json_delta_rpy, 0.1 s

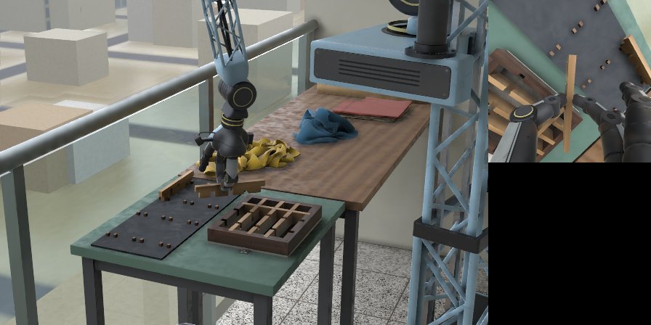R 658 -76 104, 21 -3 -98, 84 -51 19, 5, tips 0 -16 175, 30 98 175, 0 12 177, -30 97 176. Camera -655 1460 856, 59 -74 -32, -78 -63 0

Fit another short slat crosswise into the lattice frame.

{"arm": {"position": {"x": -19.1, "y": 7.5, "z": -0.1}, "rotation": {"roll": 0.1, "pitch": 0.1, "yaw": -5.9}, "grip": 0.00}}
